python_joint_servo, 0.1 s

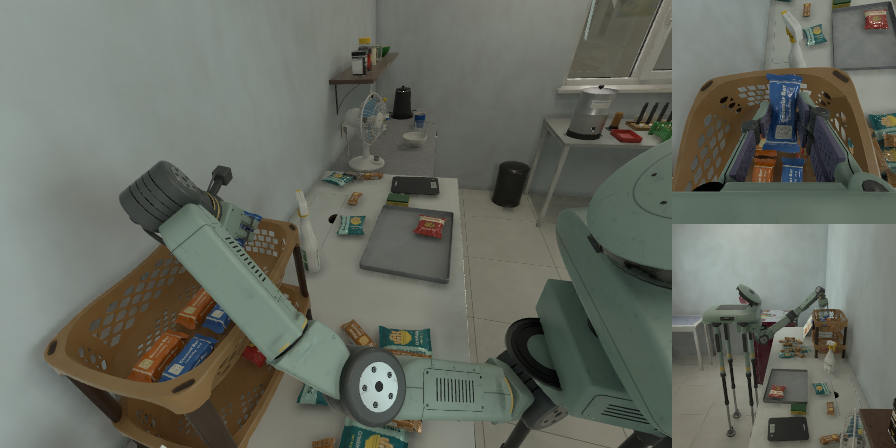R joints -33 113 49 46 61 105 55, 804 -63 1278, 14 -70 -70, -98 -2 -18, 32. Torso joints 619. Base. Camera 455 378 1627, 26 -79 -56, -96 -26 -7
arm.servo_j([-0.570, 1.973, 0.850, 0.799, 1.067, 1.826, 0.955])
arm.gripper.move(0.032)
torso.move(0.619)
base.move(0.000, 0.000, 0.000)

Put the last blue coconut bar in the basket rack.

arm.servo_j([-0.611, 1.956, 0.912, 0.942, 1.124, 1.815, 0.918])
arm.gripper.move(0.031)
